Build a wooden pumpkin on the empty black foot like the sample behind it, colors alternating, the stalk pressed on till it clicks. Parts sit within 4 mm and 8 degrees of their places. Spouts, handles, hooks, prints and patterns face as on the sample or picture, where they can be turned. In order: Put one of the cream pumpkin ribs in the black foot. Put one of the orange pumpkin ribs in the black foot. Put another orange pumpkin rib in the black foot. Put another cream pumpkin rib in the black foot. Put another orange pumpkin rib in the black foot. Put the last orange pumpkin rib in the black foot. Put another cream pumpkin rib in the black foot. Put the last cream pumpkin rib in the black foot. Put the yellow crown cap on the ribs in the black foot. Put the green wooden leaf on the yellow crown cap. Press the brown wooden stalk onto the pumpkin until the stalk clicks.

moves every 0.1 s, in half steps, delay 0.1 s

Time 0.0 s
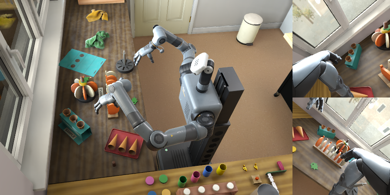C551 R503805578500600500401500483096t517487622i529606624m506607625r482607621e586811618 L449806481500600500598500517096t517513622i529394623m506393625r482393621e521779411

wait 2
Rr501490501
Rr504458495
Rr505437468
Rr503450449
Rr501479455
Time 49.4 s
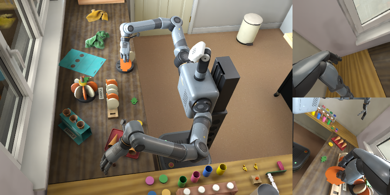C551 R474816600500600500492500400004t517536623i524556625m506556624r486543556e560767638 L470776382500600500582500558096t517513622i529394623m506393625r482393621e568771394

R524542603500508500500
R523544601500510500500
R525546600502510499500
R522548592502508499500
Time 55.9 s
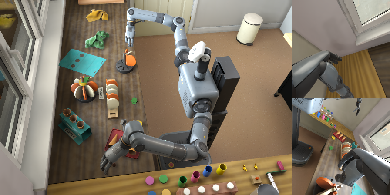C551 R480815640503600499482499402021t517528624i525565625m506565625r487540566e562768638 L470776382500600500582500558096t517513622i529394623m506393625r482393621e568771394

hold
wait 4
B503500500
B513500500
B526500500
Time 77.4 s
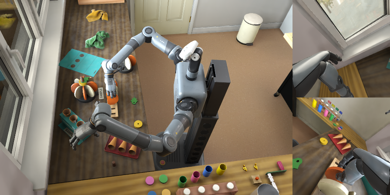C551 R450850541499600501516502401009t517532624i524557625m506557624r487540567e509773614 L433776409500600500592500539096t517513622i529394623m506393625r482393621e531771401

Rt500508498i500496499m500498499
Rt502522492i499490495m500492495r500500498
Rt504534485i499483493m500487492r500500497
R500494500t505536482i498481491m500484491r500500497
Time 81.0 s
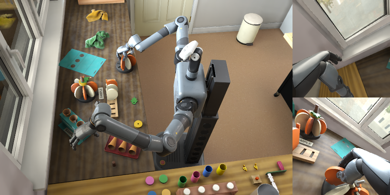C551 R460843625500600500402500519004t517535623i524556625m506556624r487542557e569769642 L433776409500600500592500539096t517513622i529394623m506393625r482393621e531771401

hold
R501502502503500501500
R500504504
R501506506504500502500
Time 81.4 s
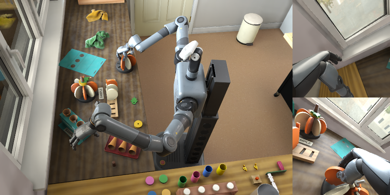C551 R460844626500600501402500519004t517535623i524556625m506556624r487542557e569769642 L433776409500600500592500539096t517513622i529394623m506393625r482393621e531771401

R501506506
R501506506504498502500
R501506506504498502500
R501506506
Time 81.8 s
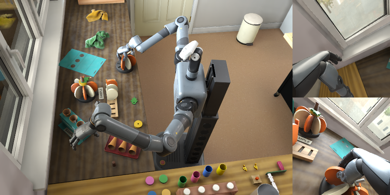C551 R461845627498600504402497518004t517535623i524556625m506556624r487542557e569769642 L433776409500600500592500539096t517513622i529394623m506393625r482393621e531771401

R502506503503500501500t507533484i498479490m500483490r500501500
R501508502
R500510500
R500510500
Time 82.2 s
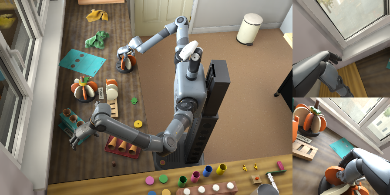C551 R461847628498600505402497518004t517535623i524556625m506555624r486543557e569769642 L433776409500600500592500539096t517513622i529394623m506393625r482393621e531771401

R501510502
R501508502
R500508500
R500510500
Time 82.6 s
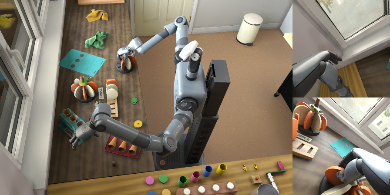C551 R461850628498600505402497518004t517535623i524556625m506555624r486543557e568770642 L433776409500600500592500539096t517513622i529394623m506393625r482393621e531771401

R500510500
R501510502
R501514502
hold
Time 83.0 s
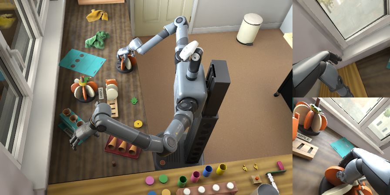C551 R460850628497600505402496518004t517535623i524556625m506555624r486543557e568770642 L433776409500600500592500539096t517513622i529394623m506393625r482393621e531771401

R501500502
hold
hold
hold
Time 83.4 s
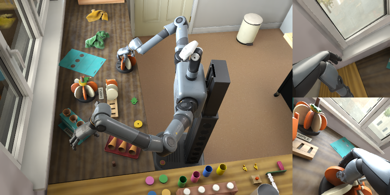C551 R460850628498600505402497518004t517535623i524556625m506555624r486543557e568770642 L433776409500600500592500539096t517513622i529394623m506393625r482393621e531771401

hold
hold
R500500500
R501496502
R503490501t505533484
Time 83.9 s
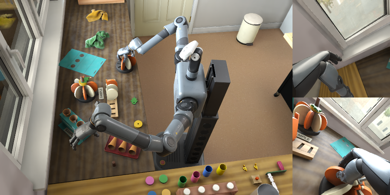C551 R461850628498600505402497518004t517535623i524556625m506555624r486543557e568770642 L433776409500600500592500539096t517513622i529394623m506393625r482393621e531771401

R502486499
R500486500
R500488500
R500488500
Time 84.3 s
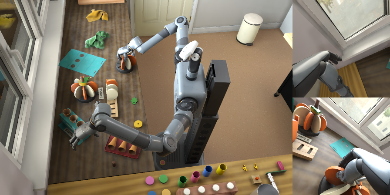C551 R461847628498600505402497518004t517535623i524556625m506555624r486543557e569769642 L433776409500600500592500539096t517513622i529394623m506393625r482393621e531771401

R500488500
R500490500497500499500
R499494503493500500500
R500500504
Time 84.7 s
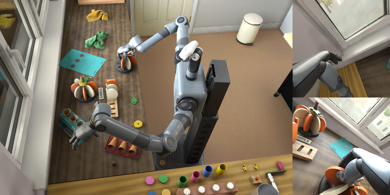C551 R461845628498600502402498518004t517535623i524556625m506555624r486543557e570769642 L433776409500600500592500539096t517513622i529394623m506393625r482393621e531771401

R501506502497500499500
R501510502
R500510500
R500510500
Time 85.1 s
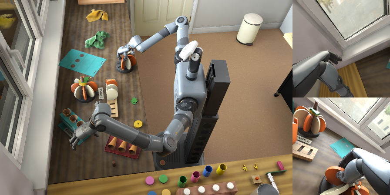C551 R461847628498600501402498518004t517535623i524556625m506555624r486543557e570769642 L433776409500600500592500539096t517513622i529394623m506393625r482393621e531771401

R502510499
R502510499
R500510500
R500510500
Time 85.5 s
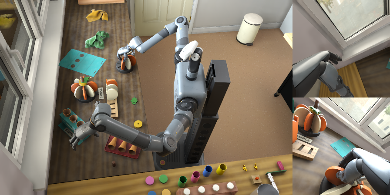C551 R461849628498600501402498518004t517535623i524556625m506555624r486543557e569770642 L433776409500600500592500539096t517513622i529394623m506393625r482393621e531771401

R500508500
R503508501
hold
hold
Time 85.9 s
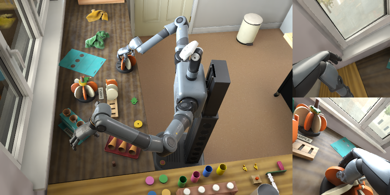C551 R461850628498600501402498518004t517535623i524556625m506555624r486543557e568770642 L433776409500600500592500539096t517513622i529394623m506393625r482393621e531771401

hold
R501506502t503524491i499485494m500488494
Rt501507498i500495498m500496498
Rt500499500i500501500m500501500
Rt500499500i500502500
R501504502t500499500i500502500m500502500
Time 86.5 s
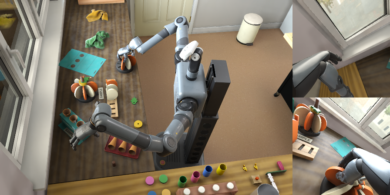C551 R461850628498600501402498518008t517532624i524558625m506557624r486543557e568770642 L433776409500600500592500539096t517513622i529394623m506393625r482393621e531771401

Rt500499500i500502500m500502500
Rt500495500i501507500m500507500r500499502
Rt500495500m500507500r500499505
Rt500497500r500499505
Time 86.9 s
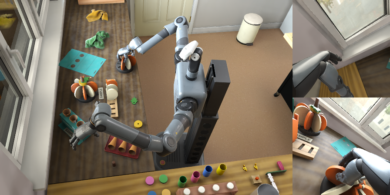C551 R461850628498600501402498518018t517529624i525564625m506563624r487542559e568770642 L433776409500600500592500539096t517513622i529394623m506393625r482393621e531771401

Rr500499505
R500496500t500501500r500499505
R500488500r500499504
R500474500500504500500
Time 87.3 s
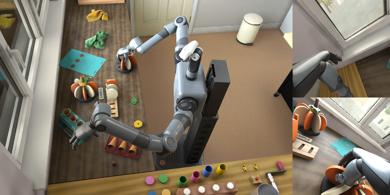C551 R461849628498600501402498518020t517528624i525565625m506565624r487541566e569770642 L433776409500600500592500539096t517513622i529394623m506393625r482393621e531771401

R500456500500514500500
R502444499500526500500
R502436499500540500500
R500434500499552498500
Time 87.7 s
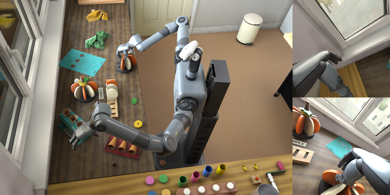C551 R461838628498600501407498537020t517529624i525565625m506565624r487541566e571769642 L433776409500600500592500539096t517513622i529394623m506393625r482393621e531771401

R500436500498556497500
R500438496499556498500t500499500i500501500
R499446484499558498500
R500458469499558498500
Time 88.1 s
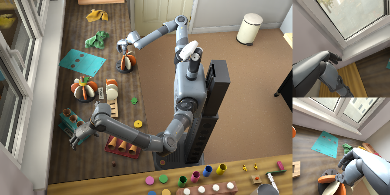C551 R461824627499600501432499573021t517528624i525566625m506565624r487541566e564767642 L433776409500600500592500539096t517513622i529394623m506393625r482393621e531771401

R499472453499556498500
R498482440498558497500m500501501e416484482
R498484436498558497500e410480473
R498484436501556497500m500501500e412484468
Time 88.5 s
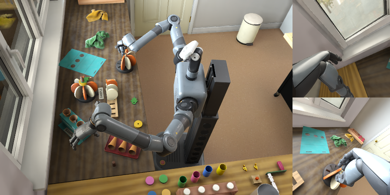C551 R461818615499600500469500595022t517528624i525566625m506566625r487541566e548764638 L433776409500600500592500539096t517513622i529394623m506393625r482393621e531771401

R500488436501554497500e418484464
R500490446499546498500t500499500
R498494463499532498500
R501498478499518498500
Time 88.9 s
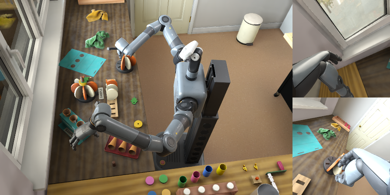C551 R460816604499600501503499600022t517527624i525566625m506566624r487541566e534762631 L433776409500600500592500539096t517513622i529394623m506393625r482393621e531771401

hold
hold
R500500500
hold
B500500504
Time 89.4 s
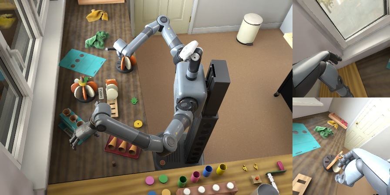C551 R460816603500600500506500600023t517527624i525566625m506566624r487541566e532761631 L433776409500600500592500539096t517513622i529394623m506393625r482393621e531771401

B500500517
L502500499 B500500536
R500498496 L503500493 B500500552
B500500558
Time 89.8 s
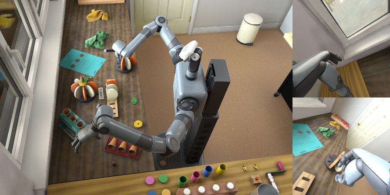C551 R455816595500600500499500600023t517527624i525566625m506566624r487541566e522761625 L440776400500600499589500546096t517513622i529394623m506393625r482393621e542771396

B499500552
B499500538
B500500518
L499496510
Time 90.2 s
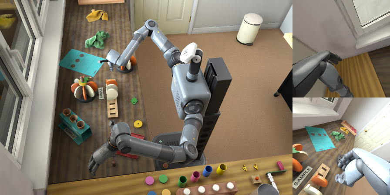C551 R445815573500600501484499599023t517527624i525566625m506566624r487541566e509761616 L460776378500600500581500558096t517513622i529394623m506393625r482393621e558771391

R498502508 L494500509
hold
R502500499
hold
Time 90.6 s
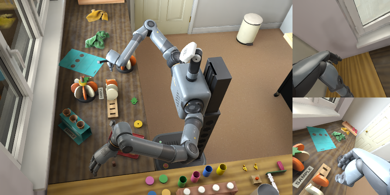C551 R445816575500600500485500599023t517527624i525566625m506566624r487541566e510761617 L458776380500600500582500558096t517513622i529394623m506393625r482393621e556771392

hold
hold
hold
R500492500
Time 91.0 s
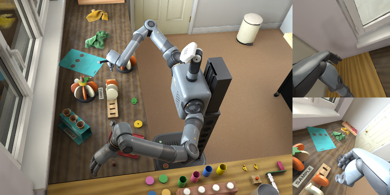C551 R445816575500600500485500599023t517527624i525566625m506566624r487541566e510761617 L458776380500600500582500558096t517513622i529394623m506393625r482393621e556771392

R502480499
R500472500
R500476500
R500508500
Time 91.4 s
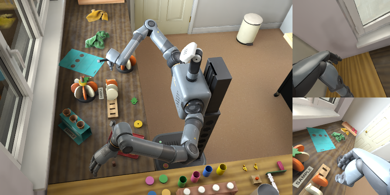C551 R445811575500600500485500599023t517527624i525566625m506566624r487541566e511760617 L459776379500600500582500558096t517513622i529394623m506393625r482393621e556771391

R497546499
R497578499
R497596499500502500500
R498594501 L498500501
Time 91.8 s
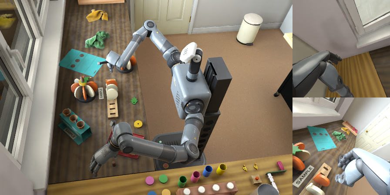C551 R445826574500600500485500599023t517527624i525566625m506566624r487541566e508765617 L459776379500600500582500558096t517513622i529394623m506393625r482393621e556771391

R498582501e488518496
R500558500
R500532500
R503514501
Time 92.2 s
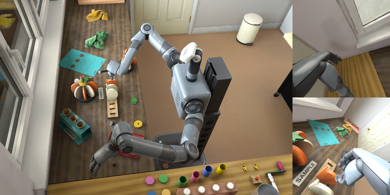C551 R445839575500600500485500599023t517527624i525566625m506566624r487541566e506768616 L458776380500600500582500558096t517513622i529394623m506393625r482393621e556771392

hold
R500500500499500498500
hold
R500500500500500500500
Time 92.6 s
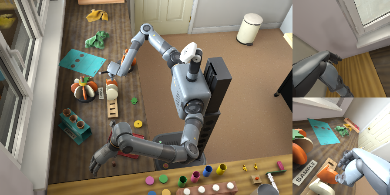C551 R445840575500600500485500599023t517527624i525566625m506566624r487541566e506769616 L458776380500600500582500558096t517513622i529394623m506393625r482393621e556771392

hold
R502504496
R505510492502500499500
R505522492
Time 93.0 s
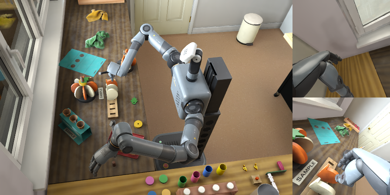C551 R445841574500600501485499599023t517527624i525566625m506566624r487541566e505769615 L458776380500600500582500558096t517513622i529394623m506393625r482393621e556771392

R503534493502500499500t500503500i500496500m500497500 L502500499
R501534497t500505500i499494500m500495500
R500526500t500505500i499494500
R501512502t500505500i499493499m500495500
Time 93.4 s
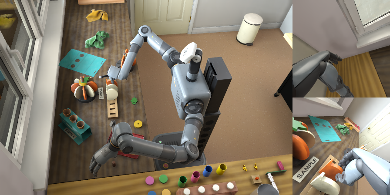C551 R445848573501600501485499599014t517531624i525561625m506562624r487541566e503772614 L458776380500600500582500558096t517513622i529394623m506393625r482393621e556771392

Rt500504500i499493499m500495500 L498500501
R501500502t500504500i499494500m500495500
Rt500500499i500501500m500495500 L500500500
Rt500502499i500498499m500499499
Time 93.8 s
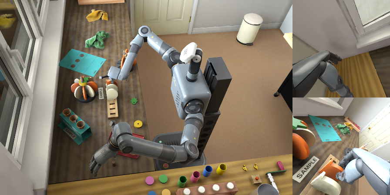C551 R446849573501600501485499599008t517532624i524557625m506556625r487541566e503772614 L458776380500600500582500558096t517513622i529394623m506393625r482393621e556771392

Rt502516495i499492497m500495497r500500499
Rt503529489i499484494m500489494r500500497
Rt505537482i498480491m500484491
Rr500500497
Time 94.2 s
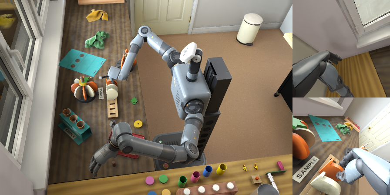C551 R446849573501600501485499599004t516535623i524556625m506556624r487541564e503772614 L458776380500600500582500558096t517513622i529394623m506393625r482393621e556771392

Rm500484491r500500497
Ri498479490
R502498499r500500497
hold
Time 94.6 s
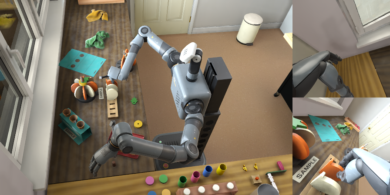C551 R446849573501600502485499599004t516536623i524556625m506556624r487541560e503772614 L458776380500600500582500558096t517513622i529394623m506393625r482393621e556771392

Rr500501497
L502498499
hold
R500496500t506534483r500501499
